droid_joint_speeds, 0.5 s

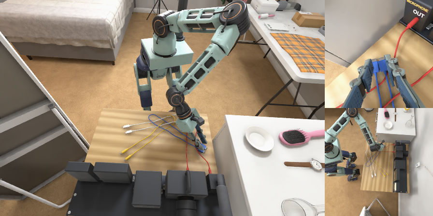R joints -31 65 -55 117 -62 -71 47, 578 12 59, 50 40 -77, 63 -78 1, 28. Torso joints 332. Camera 807 -303 735, -57 24 -79, 32 95 6

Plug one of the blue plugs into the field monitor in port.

[-0.03, 0.08, 0.08, 0.16, 0.20, -0.04, -0.15, 0.91, -0.002]
